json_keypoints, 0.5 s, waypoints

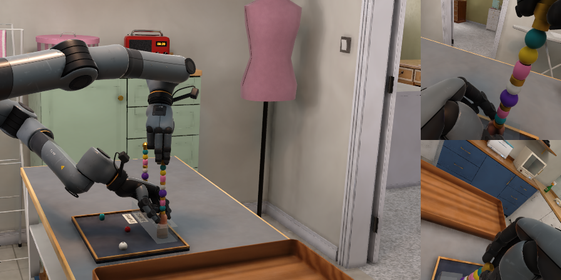R 624 -92 227, 0 0 -100, -44 -90 0, 10, tips 17 33 123, 25 60 124, 6 59 125, -14 43 57. L 621 -84 63, 29 -65 -70, -85 -51 12, 10, tips 18 -27 123, 25 -63 125, 6 -45 64, -14 -43 56. Base. Camera 78 -1494 640, 42 88 -23, 90 -43 4
{"right": {"points": [624.0, -91.4, 347.5, 630.7, -78.2, 227.4, 617.6, -105.3, 227.5], "thumb": [16.6, 33.2, 123.3], "index": [24.7, 60.3, 124.4], "middle": [5.6, 59.4, 125.0], "ring": [-13.5, 42.6, 56.8]}, "left": {"points": [586.8, -5.8, 147.3, 608.7, -91.7, 65.0, 634.3, -76.5, 61.4], "thumb": [17.6, -27.5, 123.2], "index": [24.9, -63.0, 125.1], "middle": [5.6, -44.9, 63.7], "ring": [-13.5, -42.6, 56.3]}, "base": [0.0, 0.0, 0.000]}

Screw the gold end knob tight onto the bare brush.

{"right": {"points": [623.6, -90.4, 347.8, 615.8, -73.9, 227.9, 631.4, -106.8, 227.8], "thumb": [16.7, 30.2, 122.2], "index": [24.8, 63.9, 124.3], "middle": [5.6, 62.9, 124.8], "ring": [-13.5, 41.7, 56.8]}, "left": {"points": [586.5, -6.2, 147.7, 612.6, -89.5, 64.8, 629.7, -79.3, 62.4], "thumb": [20.5, -38.1, 120.8], "index": [23.9, -52.9, 122.0], "middle": [5.6, -45.0, 63.7], "ring": [-13.4, -42.6, 56.2]}}
